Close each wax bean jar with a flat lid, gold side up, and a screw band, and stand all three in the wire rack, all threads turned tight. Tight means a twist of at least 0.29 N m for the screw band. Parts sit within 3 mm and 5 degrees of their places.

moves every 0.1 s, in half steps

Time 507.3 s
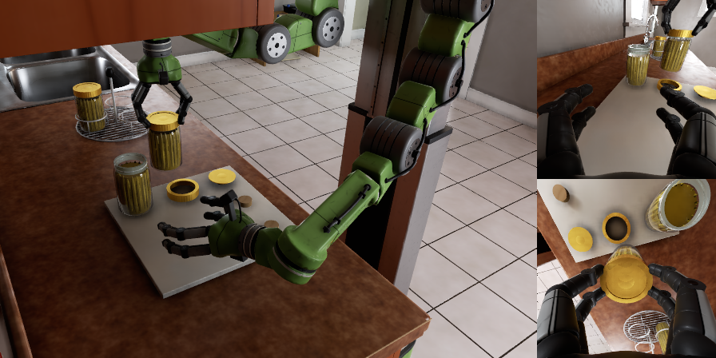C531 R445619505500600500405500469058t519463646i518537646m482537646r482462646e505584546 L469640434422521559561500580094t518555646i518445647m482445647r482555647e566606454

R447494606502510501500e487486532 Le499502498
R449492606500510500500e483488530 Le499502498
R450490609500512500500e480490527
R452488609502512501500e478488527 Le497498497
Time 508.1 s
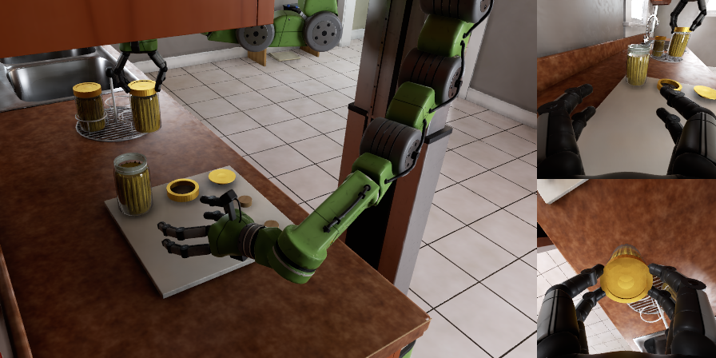C531 R426616550500600500401500484058t519463646i518537646m482537646r482462646e498580559 L469640434422521559560500580094t518555646i518445647m482445647r482555647e566607454

R477484623502512501500e477488537
R479490625502512501500e473490538
R478492623502510501500e470490541
R475494618502508501500e468484541 Le497500497
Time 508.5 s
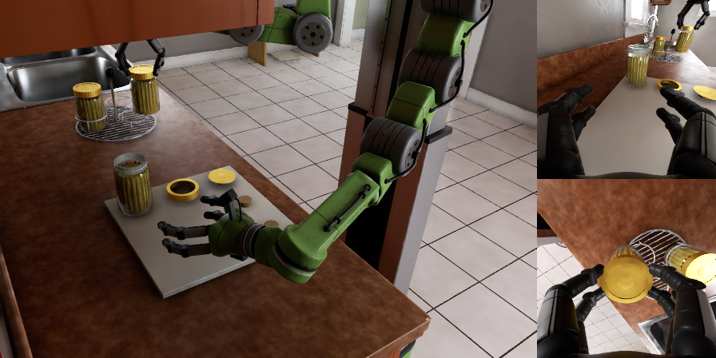C531 R420615576501600499400501492058t519463646i518537646m482537646r482462646e493578568 L469640434422521559560500580094t518555646i518445647m482445647r482555647e566607454

R467492607501508502500e459484540
R459492594501508502500e451478540
R449492577e442474535
R435492554e435470529
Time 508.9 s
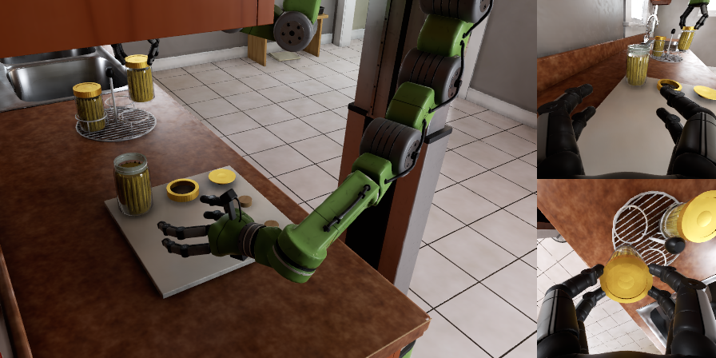C531 R411615596501600499400501497058t519463646i518537646m482537646r482462646e483574577 L469640434422521559560500580094t518555646i518445647m482445647r482555647e566607454

R429496532e433474523
R427500515501498502500 Le495494496
R441502504501496502500
R464498496
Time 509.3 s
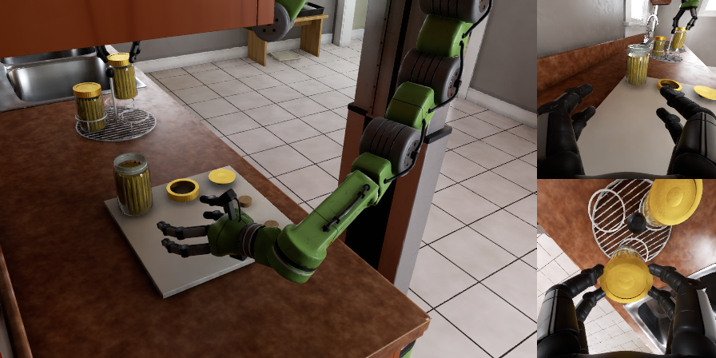C531 R397617601502600500400502496058t519463646i518537646m482537646r482462646e470568581 L469640434422521559560500580094t518555646i518445647m482445647r482555647e566607454

R488498492501498504500
hold
hold
hold
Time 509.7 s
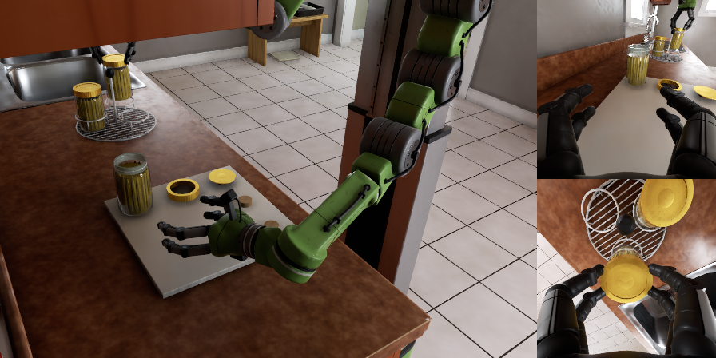C531 R395617601500600500400500495058t519463646i518537646m482537646r482462646e469569581 L469640434422521559560500580094t518555646i518445647m482445647r482555647e566607454

hold
hold
hold
R505492497 L505498497
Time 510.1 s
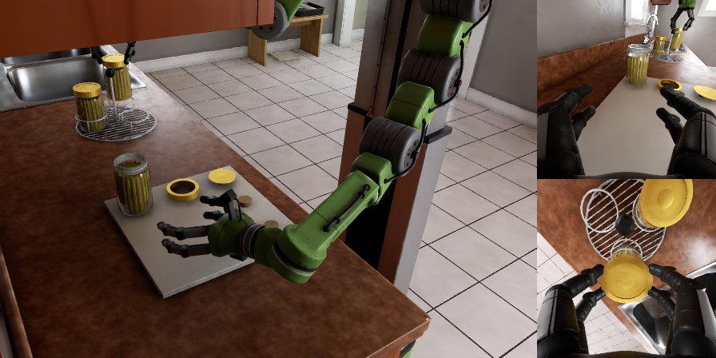C531 R395618601500600500400500495058t519463646i518537646m482537646r482462646e469569580 L469640434422521559560500580094t518555646i518445647m482445647r482555647e566607454

hold
R505490497t499524494i501465489m501464489r501537489
Ri501465489m501464489r501537489
Ri501465489m501464489r501537489
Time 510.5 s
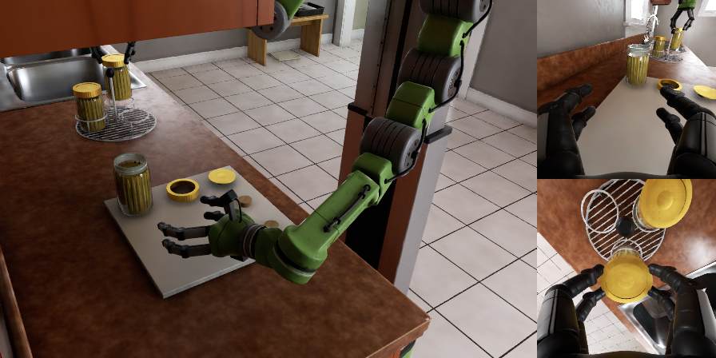C531 R395617600500600500400500495058t519463646i518537646m482537646r482462646e469569580 L469640434422521559560500580094t518555646i518445647m482445647r482555647e566607454

R504494499i501465489m501464489r501537489
R504496499i501465489m501464489r501537489
R505498497i501465489m501464489r501537489
R504506495i501465489m501464489r501537489
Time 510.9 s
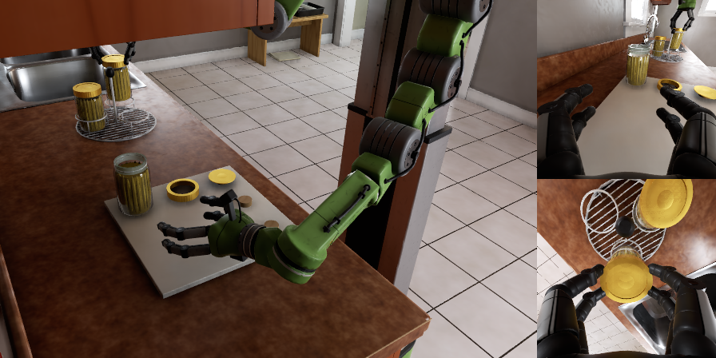C531 R395618600500600500400500495058t519463646i518537646m482537646r482462646e469569580 L469640434422521559560500580094t518555646i518445647m482445647r482555647e566607454

R504514495i501465489m501464489r501537489
R505524497i501465489m501464489r501537489
R504532499i501465489m501464489r501537489
R504534499i501465489m501464489r501537489
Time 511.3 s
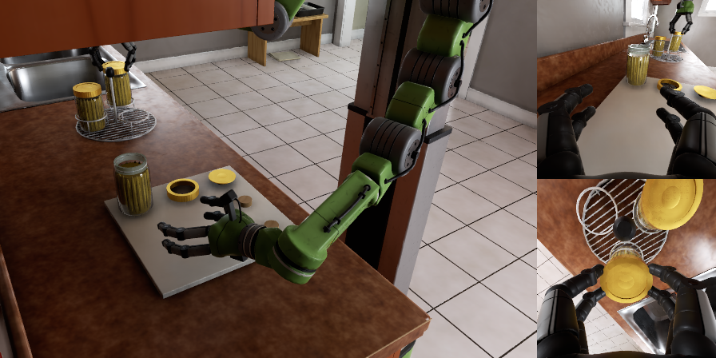C531 R395624599500600500400500495058t519463646i518537646m482537646r482462646e469573580 L469640434422521559560500580094t518555646i518445647m482445647r482555647e566607454

R504530499i501465489m501464489r501537489
R504520499i501465489m501464489r501537489
R504510499i501465489m501464489r501537489
R504502499i501465489m501464489r501537489
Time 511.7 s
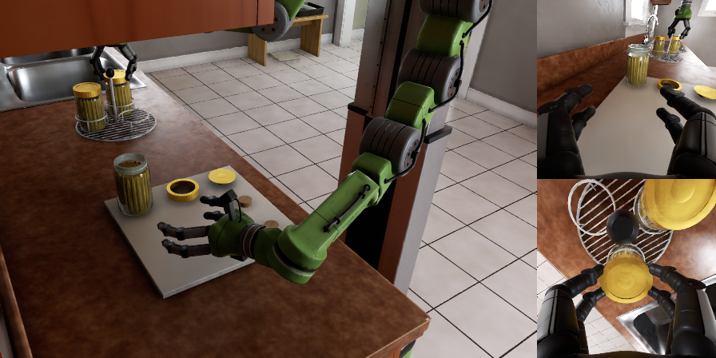C531 R394630599500600500400500495058t519463646i518537646m482537646r482462646e469576580 L469640434422521559560500580094t518555646i518445647m482445647r482555647e566607454

Ri501465489m501464489r501537489
R504496499i501465489m501464489r501537489
R504496499i502465489m502464489r502537489
Ri502465489m502464489r502537489
R504500499t499513498i501481497m501481497r501519497 L499498510
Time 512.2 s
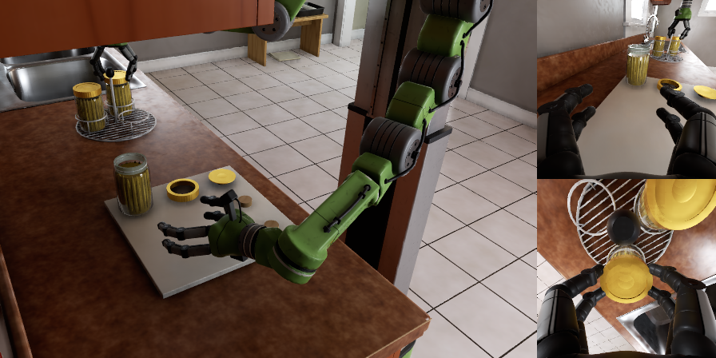C531 R395630599500600500400500495058t519463646i518537646m482537646r482462646e469577580 L469640434422521559560500580094t518555646i518445647m482445647r482555647e566607454

R504498499t500499500i500499500m500499500r500501500 L491496524
R504486499i500501500m500501500r500499500 L479496544
R504470499t500499500i500501500m500501500r500499500 L468496562
R500454492500492500500t500499500i500501500m500501500r500499500 L463494571
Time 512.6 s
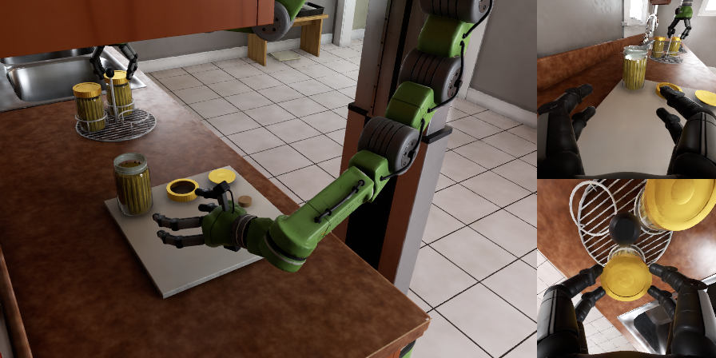C531 R395628599500600500400500495062t519461646i518539646m482539646r482460646e469576580 L464640442422521559561500580094t518555646i518445647m482445647r482555647e566608459

R499454473500478500500t500498500i500502500m500502500r500498500 L466494569
R502466449500458500500t500496500i500504500m500503500r500497500 L474496555
R509480426500438500500m500503500 L484496533
R521492412500422500500t499498500 L494498513
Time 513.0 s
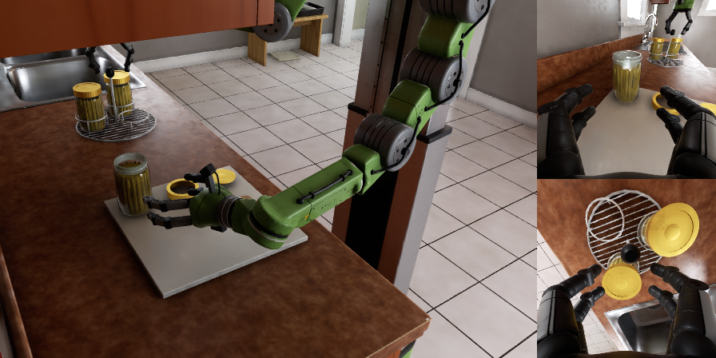C531 R394621590499600500405499468068t519458646i518542646m482542646r482458646e470572575 L458639454422521559561500580094t518555646i518445647m482445647r482555647e566610464

R537502407501410498500
R552510405501402498500e550504456 Le496500499
R562516405500396500500
R571520406498394499500
